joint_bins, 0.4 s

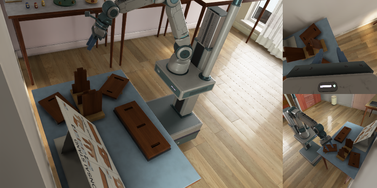R joints 25 22 26 83 -12 46 21, 687 -57 254, 51 -2 -86, -26 -96 -13, 45. Torso joints 399. Base. Camera 1017 955 939, -42 -59 -69, -87 47 14

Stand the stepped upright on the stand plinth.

101 138 129 117 103 116 120 104 128 128 128 128
